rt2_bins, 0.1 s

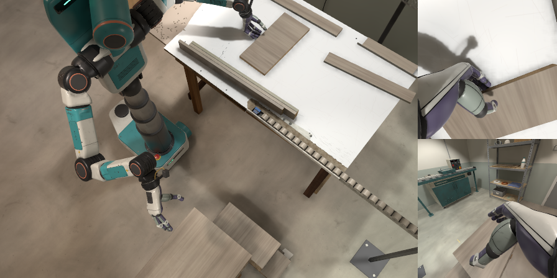R 616 -311 1115, 61 24 -76, 37 -93 0, 93, tips 15 -10 122, 21 103 119, 4 105 123, -13 106 119, -28 102 98. L 251 688 859, 81 26 -52, 52 9 85, 35, tips 15 -22 122, 21 -72 123, 4 -73 123, -12 -73 119, -28 -81 107. Camera 941 -359 2439, -29 24 -92, 75 65 -7

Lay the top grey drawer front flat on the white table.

0 128 128 128 128 128 128 0 128 128 128 128 128 128 128 128 128 128 128 128 128 128 128 122 128 131 129 127 128 161 128 128 128 128 128 128 128 128 128 128 128 128 128 129 128
